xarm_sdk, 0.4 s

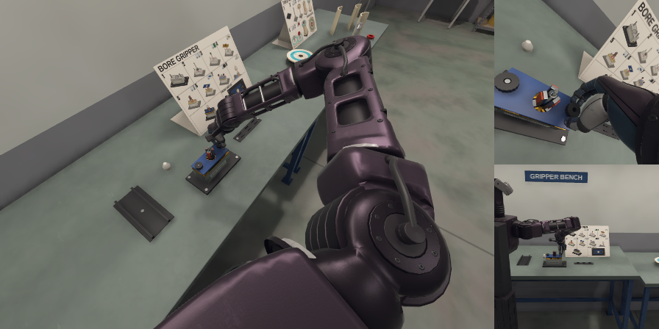R 516 -226 103, -11 -1 -99, 99 6 -12, 28, tips 12 18 104, 21 58 105, 5 59 105, -8 36 47, -18 35 43. Base. Camera 108 -46 616, 45 -33 -83, -60 -80 0
arm.set_servo_cartesian([515.9, -225.7, 102.5, -173.4, 0.0, 93.4])
arm.set_gripper_position(294)
arm.move_thumb(12.0, 18.1, 104.3)
arm.move_index(20.8, 58.3, 105.0)
arm.move_middle(4.8, 58.9, 104.6)
arm.move_ring(-8.2, 35.6, 46.9)
arm.move_little(-18.1, 34.7, 43.0)
base.move(0.0, 0.0, 0.0)

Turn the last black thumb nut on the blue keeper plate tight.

arm.set_servo_cartesian([516.5, -224.8, 103.2, -173.7, 0.1, 128.2])
arm.set_gripper_position(306)
arm.move_thumb(12.1, 17.9, 104.4)
arm.move_index(19.8, 59.8, 105.0)
arm.move_middle(4.8, 59.2, 104.7)
arm.move_ring(-8.2, 33.6, 52.9)
arm.move_little(-18.2, 33.1, 48.3)
base.move(0.0, 0.2, 0.0)
